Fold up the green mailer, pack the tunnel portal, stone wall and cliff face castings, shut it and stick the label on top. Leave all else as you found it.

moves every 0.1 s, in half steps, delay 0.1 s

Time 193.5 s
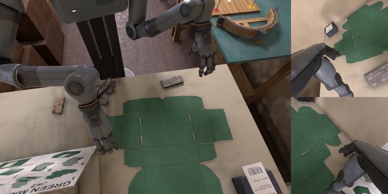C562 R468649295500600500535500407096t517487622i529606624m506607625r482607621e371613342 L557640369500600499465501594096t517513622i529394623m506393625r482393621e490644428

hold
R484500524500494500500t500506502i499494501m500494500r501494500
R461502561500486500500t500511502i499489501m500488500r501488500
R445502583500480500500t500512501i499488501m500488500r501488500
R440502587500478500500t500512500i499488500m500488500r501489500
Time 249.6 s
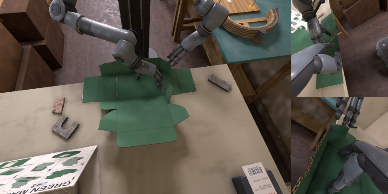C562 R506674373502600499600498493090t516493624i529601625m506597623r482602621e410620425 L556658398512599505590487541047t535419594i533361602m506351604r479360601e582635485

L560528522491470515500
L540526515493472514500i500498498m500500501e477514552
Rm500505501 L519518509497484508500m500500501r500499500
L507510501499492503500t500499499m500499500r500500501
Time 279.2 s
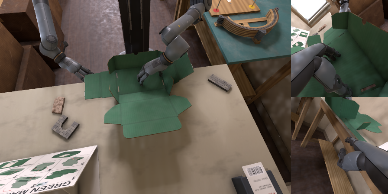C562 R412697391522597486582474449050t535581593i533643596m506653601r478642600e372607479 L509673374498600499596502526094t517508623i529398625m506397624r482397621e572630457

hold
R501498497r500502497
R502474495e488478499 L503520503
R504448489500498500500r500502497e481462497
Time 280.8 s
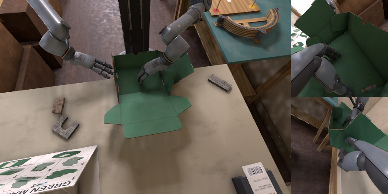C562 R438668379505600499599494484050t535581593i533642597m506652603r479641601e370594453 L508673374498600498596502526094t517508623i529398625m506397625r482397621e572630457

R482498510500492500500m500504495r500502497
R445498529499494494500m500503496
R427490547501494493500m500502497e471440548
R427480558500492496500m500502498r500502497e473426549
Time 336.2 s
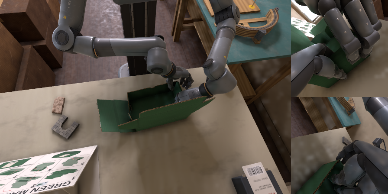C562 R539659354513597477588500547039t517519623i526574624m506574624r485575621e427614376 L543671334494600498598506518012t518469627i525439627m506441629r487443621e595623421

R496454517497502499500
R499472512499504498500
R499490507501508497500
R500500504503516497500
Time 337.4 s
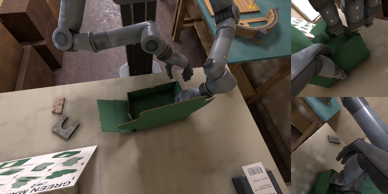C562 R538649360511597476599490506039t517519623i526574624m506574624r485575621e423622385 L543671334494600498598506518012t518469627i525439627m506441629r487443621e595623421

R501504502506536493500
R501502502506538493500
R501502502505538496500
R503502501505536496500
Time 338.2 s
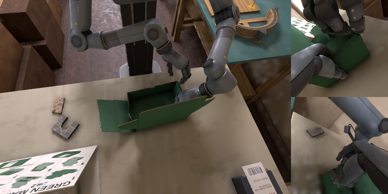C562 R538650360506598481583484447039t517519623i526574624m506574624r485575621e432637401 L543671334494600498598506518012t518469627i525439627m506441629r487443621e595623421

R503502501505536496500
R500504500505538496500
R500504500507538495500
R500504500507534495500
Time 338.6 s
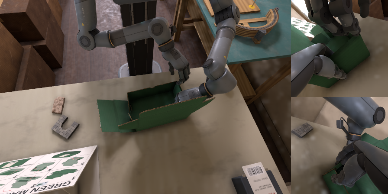C562 R538650361506598483567484427039t517519623i526574624m506574624r485575621e437640406 L543671334494600498598506518012t518469627i525439627m506441629r487443621e595623421

R502502499505530496500e519504505
R502502499505526496500e511498491
R500500500505520496500e508496488
R499500498
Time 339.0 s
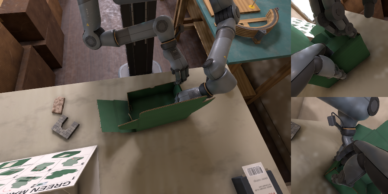C562 R538651361506599487545486412039t517519623i526574624m506574624r485575621e442641407 L543671334494600498598506518012t518469627i525439627m506441629r487443621e595623421

R499502498500504500500
hold
hold
hold
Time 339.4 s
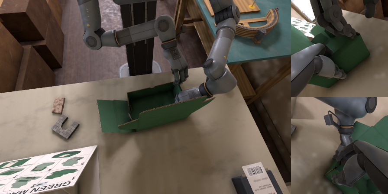C562 R538651361506599487542486410039t517519623i526574624m506574624r485575621e442641407 L543671334494600498598506518012t518469627i525439627m506441629r487443621e595623421

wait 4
R497518499500494500500
R494534496500490500500
R494534496
R497530499m500501501
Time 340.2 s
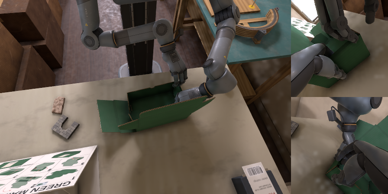C562 R538655360507599487546485412039t517519623i526574624m506574623r485575621e439641407 L543671334494600498598506518012t518469627i525439627m506441629r487443621e595623421

hold
Rm500502503
R497526499506500504500m500502504
hold
Rm500503505
hold
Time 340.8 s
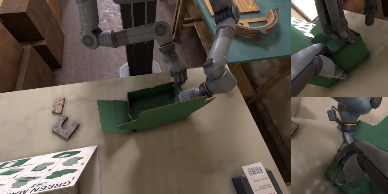C562 R538655360508599485546483413039t517519623i526574624m506573622r485575621e438641408 L543671334494600498598506518012t517468627i525439627m506441629r487443621e594623421

Rm500504505 Lt501490498i500503499m500505498r500504499
Rm500505505 Lt500497500i500501500m500502500r500501500
Rm500505505 Lt500501500i500499500m500499500r500499500
Lt500501500i500499500m500499500r500499500
Rm500506505 Lt500501500i500498500m500498500r500498499
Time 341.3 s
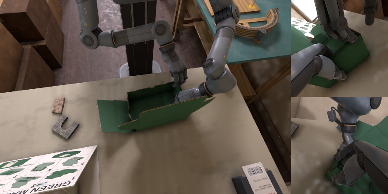C562 R538655360508598485546483413039t517519623i526574624m506573624r485575621e438641408 L543671334494600498598506518016t517471627i525438627m506439629r486442621e594623421

R497530499 Lt500502499i500498499m500498499r500498499
Rm500507505 Lt501504499i500496499m500496499r500495500
R497530499 Lt500504497i501492498m500494497r499490500
Li501491498m500493496r499490500
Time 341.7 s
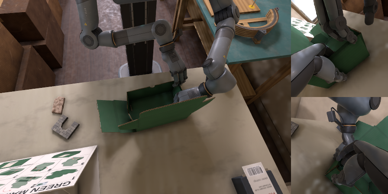C562 R538655360508598485546482413039t517519623i526574624m506573624r485575621e438641408 L543671334494600498598506518022t518473626i525434626m506435628r486438621e594623421

Rm500508504 Lt499500498i500496499m500496495
Lt499499499i500502500r500499500
Lt500498500i500505501m500501498r500502500
R497532497m500508504 Lt500498500i500505500m500503500r500504500
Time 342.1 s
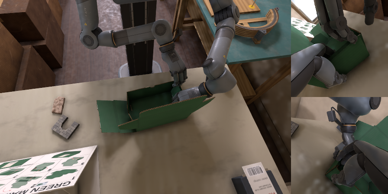C562 R538655360508598485546482413039t517519623i526574624m506574625r485575621e438641408 L543671334494600498598506518028t517474624i526429625m506430623r485430621e594623422

R497534497 Li500504500m500504502r500504500
R497538497m500509504 Li500504499
hold
Li500503499
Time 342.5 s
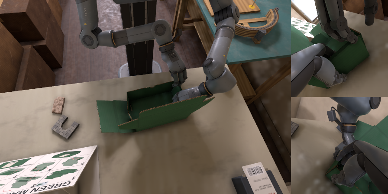C562 R537655361509598484546482413039t517519623i526574624m506574625r485575621e438641408 L543671335494600498598506518022t517472624i525433625m506434625r486434621e594623422

R498538495
hold
Rm500509504
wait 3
L504504494
Rm500510504 L505506491
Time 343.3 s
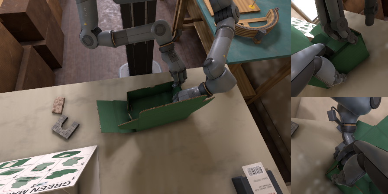C562 R537655360509598484546482413039t517519623i526574624m506574624r485575621e438641408 L543671335494600498598506518022t517472624i525434625m506435625r486434621e594623422

Rm500510504 L505506491
Rm500510505
Li500501500
hold
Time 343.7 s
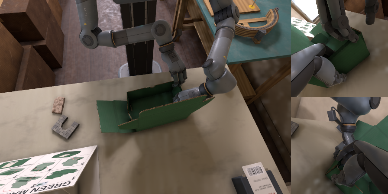C562 R537655360509598484546482413039t517519623i526574624m506575624r485575621e438641408 L544671334494600498598506518022t517472624i525434625m506435625r486434621e594623421

Rt500498500i500503500m500513505r500502500 Lt500498500m500502500r500501500
Rt500492500i501508500m500520504r499508500 Lt500495500i500499500m500506500r500505500
Rt500489500i501511500m500526503r499511500 L502506495t500495500
Rm500528503 Lt500495500m500500499r500505500
Rm500528503 Lt501489497i499506499m500504498r500503500
Rm500527502 Lt503476491i499514496m500508496r500503499
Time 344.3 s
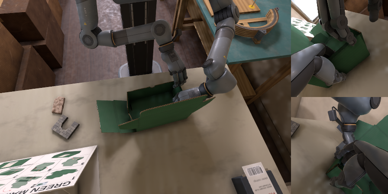C562 R537656361509598484546482413056t517509623i527585625m506579623r484585621e438641409 L544671334494600498598506518018t516470624i525433625m506437625r486439621e594623421

Rm500526502 Lt505466483i498519493m500512495r500505498
Lr500506498
R499528492m500519502 Lt505466484i499517494m500511496r500505498
R495500493 Lr500504499
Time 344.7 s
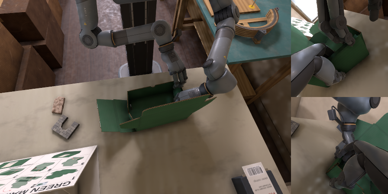C562 R537656361509598484546482413064t516507623i527586625m506591624r484586621e437641409 L544672334494600498598506518012t516466623i525438624m506439624r486441620e594623421

R489462494m500511501e510494483 L498504495
R475444489505494502500m500496500 Lt506471486i499513495m500509497r500504499
R455452487503488501500m500485499
R429470477503482501500m500484499
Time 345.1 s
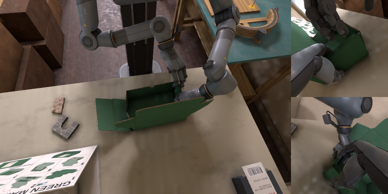C562 R534650359507599487547485413071t516507623i527586624m506603626r484586621e437640406 L544672333494600498598507518004t515461622i525441623m506442624r486442620e594623421

R409478466503474501500m500489499
R400484461500470500500 L499504498
R398486462500470500500 L502504499
R398488462500470500500
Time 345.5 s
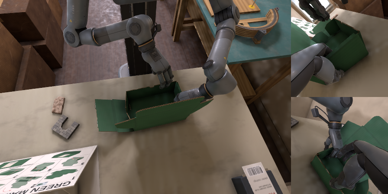C562 R516644353509599489562486423063t517507623i527586624m506587625r484586621e418635407 L544672333494600498598507518003t516461622i525441623m506442624r486442620e594623421

R399488459500470500500
R404486459500470500500
R405486458503472501500
R407488458503472501500
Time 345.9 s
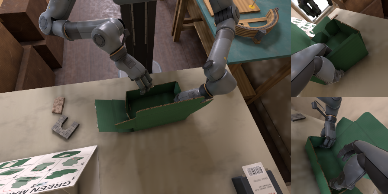C562 R493641344512599491578485439062t517507623i527586624m506587624r484586621e397623411 L544672333494600498598507518003t516461622i525441623m506442624r486442620e594623421

R407488458502472499500
R406492460500472500500 Lt507472486i499515494r500505498
R404496461500472500500
R403502462502472499500
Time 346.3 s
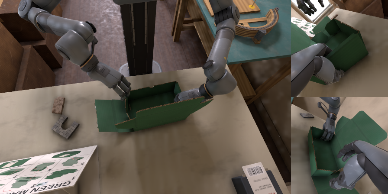C562 R472639335513599493589485457062t517507623i527586624m506587624r484586621e385609412 L544672333494600498598507518003t516461622i525441623m506442624r486442620e594623421

R401506463502472499500
R406510465500472500500
R415516465501472502500
R428542466501470502500
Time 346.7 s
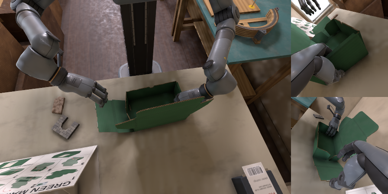C562 R450640327515599496596484477062t517507623i527586624m506587624r484586621e383605411 L544672333494600498598507518003t516461622i525441623m506442624r486443620e594623421

R438570468500468500500
R455580476500474500500
R470570482501480502500
R485544491499488503500
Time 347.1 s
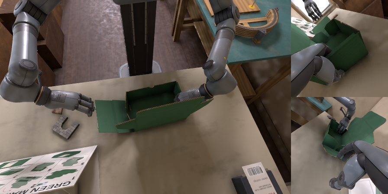C562 R437653321516599500599484498062t517507623i527586624m506587624r484586621e388607404 L544672333494600498598506518003t516461622i525441623m506442624r486443620e594623421

R494516496
L500502500
hold
hold
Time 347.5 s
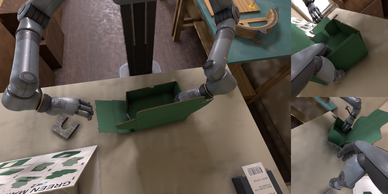C562 R435658320515599500599485504062t517507623i527586624m506587624r484586621e390609401 L544672333494600498598506518003t516461622i525441623m506442624r486443620e594623421

hold
R502520525501508493500
R507538547501514487500
R512536547500514489500
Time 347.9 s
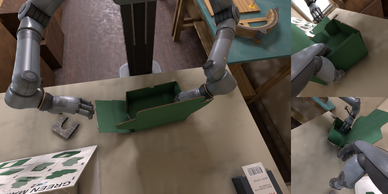C562 R435661323519598500598481500062t517507623i527586624m506587624r484586621e389610404 L544672333494600498598507518003t516461622i525441623m506442624r486443620e594623421

R515518535501510497500
R524492520502504514500
R528468509502500530500
R529456502501500532500
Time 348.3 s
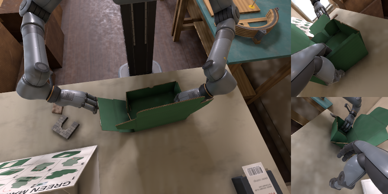C562 R439662330514599500599486494062t517507623i527586624m506586624r484586621e386611413 L544672333494600498598506518003t516461622i525441623m506442624r487443620e594623421

R532458503502500530500
R536460506502500525500
R538460507500500520500 Lt507472486
R540456507499498518500
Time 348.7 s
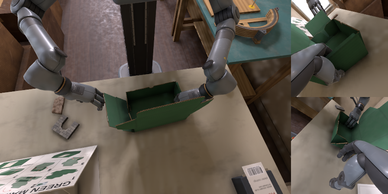C562 R447652331491600501599509494062t517507623i527586624m506586624r484586621e384604407 L544672333494600498598506518003t516461622i525441623m506442624r487443620e594623421

R541452504501498517500
R545448504501496517500
R547448503501494517500
R549456503501494517500
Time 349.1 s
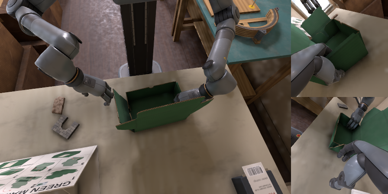C562 R455642332479598500598521496062t517507623i527586624m506586624r484586621e386601400 L544672333494600498598506518003t517461622i525441623m506442624r487443620e594623421

R551464502501494517500
R556476497501492517500
R560488493499490518500
R561500491498490516500
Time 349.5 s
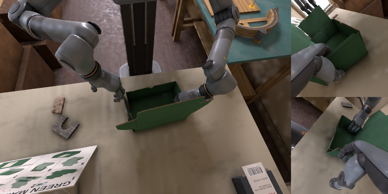C562 R466635331466594499594534502062t517507623i527586624m506586624r484586621e394599388 L544672333494600498598506518003t517461622i525441623m506442624r487443620e594623421

R560508491500490511500
R555518496500492504500
R551526497499492498500m500501500
R543534494502490484500
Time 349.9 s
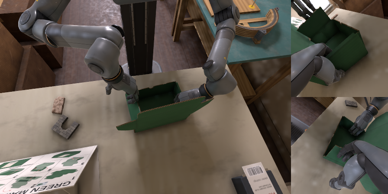C562 R478637330460591496591540508062t517507623i527586624m506585624r484586621e405600379 L544672333494600498598506518003t517461622i525441623m506442624r487443620e594623421

R538542492504490470500m500502500
R530548493506492464500
R524550496504494463500m500503500
R520548500503498468500
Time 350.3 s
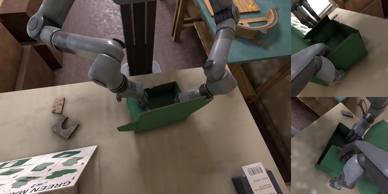C562 R487647329481598498597520516061t517508623i527584624m506586624r484586621e408607380 L544672333494600498598506518003t517462622i525441623m506442624r487444620e594623421

R513542501503500477500i500503500m500500501
R505526502501500488500i500503500m500499500
Ri500503500
R500502500i500501500m500501500
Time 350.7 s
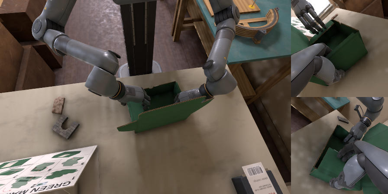C562 R490654329495600499599505516062t517508623i527586624m506585624r484586621e407612385 L544672333494600498598506518003t517461622i525441623m506442624r487444620e594623421

Ri500499500
R501504497t500504500i500497500m500498500r500497500
R502518484502494499500t500506500i499494500m500495500r500495500
R504532470501490497500i499494500r500495500
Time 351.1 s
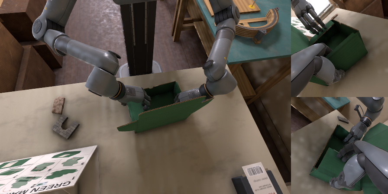C562 R490654329495600499598505517059t517509623i527585624m506585624r484585621e407613385 L544672333494600498598506518003t517461622i525441623m506442624r487444620e594623421

R507544460500488496500t500505500i499495500m500495500r500495500
R506548458502488495500t500504500i500495500m500496500r500495500
R502544464502490495500t500504500i500495500m500496500r500495500
R500536474499494498500t500499500i500495500m500501500r500495500
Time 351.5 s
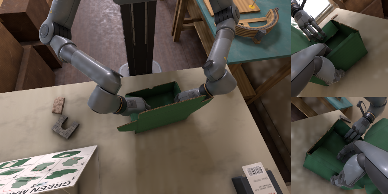C562 R491663321499600501597501526048t517515623i526578625m506579624r485578621e414614381 L544672333494600498598506518003t517461622i525441623m506442624r487444620e594623421

R498526486t500505500i500497500m500499500r500496500
R495518493
R495514498500500500500t501506500i500497500m500498501r500498500
R493512499t500505500i500496500m500497501r500497500 Lt507473487m500509496r500504498
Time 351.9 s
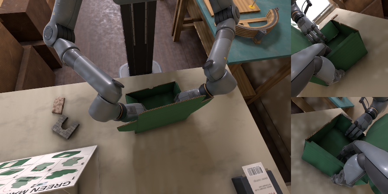C562 R491669318500600500596500528041t517519623i526575625m506578624r485574621e418614380 L544672333494600498598506518003t517461622i525441623m506442624r487444620e594623421

R495510498t500504500m500497500r500496500
R497510497t500504499i500496499m500497499r500496500
R497508497t500504499i500496499m500497499r500499500
R495508498t500504500i500496500m500497500r500499500
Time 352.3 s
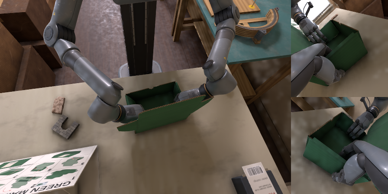C562 R490670318500600500596500528033t517524623i526571624m506575624r485570621e418615380 L544672333494600498598506518003t517462622i525441623m506443624r487444619e594623421

R495506498501500497500t500504500r500499500
R495506498500500496500t500505499i500496500m500497500
R495504498500500496500t500507499i500494499m500496500r500499500
R495504498502500495500t501507499i500493499r500499500
